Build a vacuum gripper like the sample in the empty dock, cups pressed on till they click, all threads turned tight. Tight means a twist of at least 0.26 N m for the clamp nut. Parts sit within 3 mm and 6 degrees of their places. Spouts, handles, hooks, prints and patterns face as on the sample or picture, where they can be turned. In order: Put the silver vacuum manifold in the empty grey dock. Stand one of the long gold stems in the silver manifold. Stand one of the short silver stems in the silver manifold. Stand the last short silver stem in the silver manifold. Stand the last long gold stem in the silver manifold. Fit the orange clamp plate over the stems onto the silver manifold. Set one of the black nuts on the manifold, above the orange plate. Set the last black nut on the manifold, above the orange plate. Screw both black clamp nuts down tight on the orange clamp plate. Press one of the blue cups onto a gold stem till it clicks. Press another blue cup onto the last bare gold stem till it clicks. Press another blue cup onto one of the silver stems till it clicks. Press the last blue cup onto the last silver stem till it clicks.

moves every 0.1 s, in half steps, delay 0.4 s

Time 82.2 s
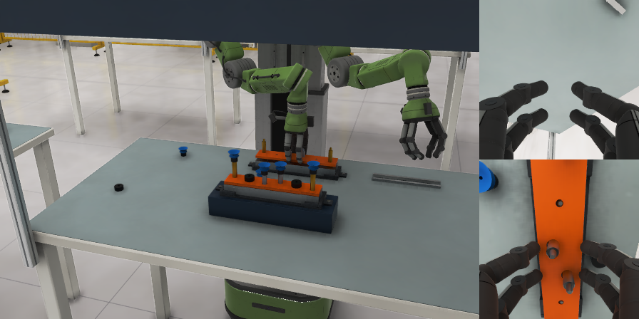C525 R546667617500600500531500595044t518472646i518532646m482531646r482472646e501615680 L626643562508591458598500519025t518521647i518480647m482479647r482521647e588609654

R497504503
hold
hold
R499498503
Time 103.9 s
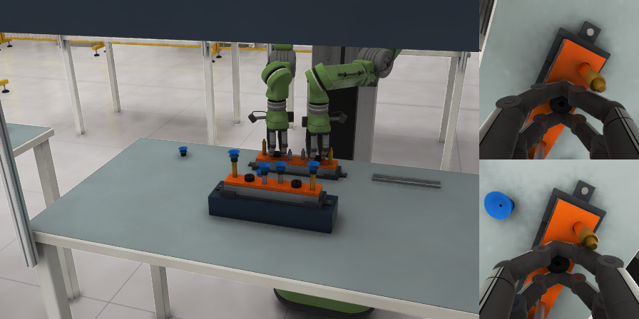C525 R530666623500600500493500600000t520496645i518503644m482502644r482496645e541613699 L561666614500600500506500400000t520505646i518498644m482498644r482504646e616605668

R498498501500606500500 L500498500499606498500t498470478i500537470m500539468r500458466
R498498501500566500500 L499498503500566500500t498470479
R498498501500524500500 L499498503498524501500
hold
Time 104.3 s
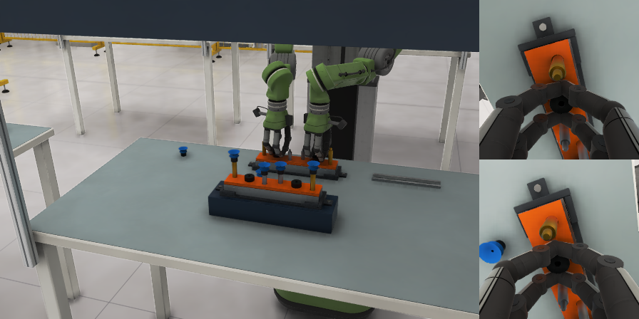C525 R531666623500600500566500575000t520496645i518502644m482502644r482496645e541615699 L561666613500600500434500425000t520505646i518498644m482498645r482504646e616603668

R498498501500500500500 L499498503500500500500m500538469
hold
hold
hold
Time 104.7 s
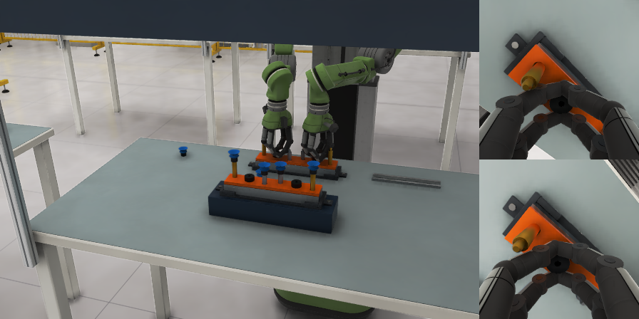C525 R530666623500600500590500543000t520496645i518502644m482502644r482496645e541616699 L561666613500600500410500457000t520505646i518498644m482499644r482505646e616602668

Li500537471
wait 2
Lt498469478
hold
Rt499528480i500464471 L499498503t498470479i500536471r500459466
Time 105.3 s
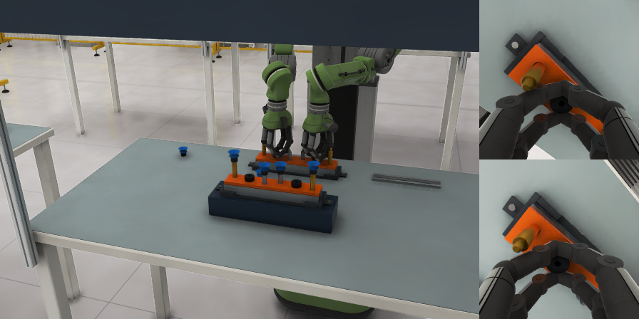C525 R530666623500600500590500543000t520496645i518502644m482502644r482496645e541616698 L561666613500600500410500457000t520505647i518499644m482499644r482505646e616602668

Rt499527480i500465471m500465471r500537469 Lt498471478i500535471m500537469
Lm500536469r500460466
Rt499522483i500471477m500470476r500531475 Lt499476481i500530476m500531474r500465471
Rt499507493i500488492m500488491r500514490 Lt499490491i500511491m500513489r500484487
Rt499491500i500509502m500509501r500492500 Lt499508500i500489502m500490501r500506499
Rt499485503i500517505m500517504r500485503 Lt499512502i500482505m500483503r500514502
Rt499484504i500518505m500518505r500482505 Lt499514503i500481505m500481504r500516504
Rt499491502i500515504m500514504 Lt499508502i500485504m500487503r500513503
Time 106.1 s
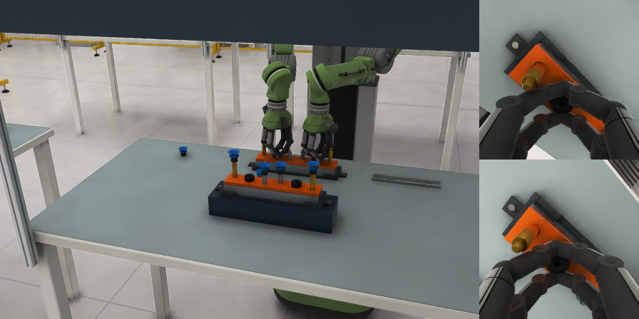C525 R530666623500600500590500543000t520496644i518502643m482502643r482496644e541616698 L561666613500600500410500457000t520506645i518500643m482499644r482505646e616602668

R503490503t499499500i500505501m500504501r500496501 L503492501t499501500i500495501m500496501r500504501
R501478502t500502500i500499500m500498500r500502500 L501480502t500498500i500501500m500501500r500499500
R500478500t500503500i500497499 L501478502i500504500m500503500r500497500
R500488500i500497499m500497499r500503499 Lt500498500m500503500r500497500
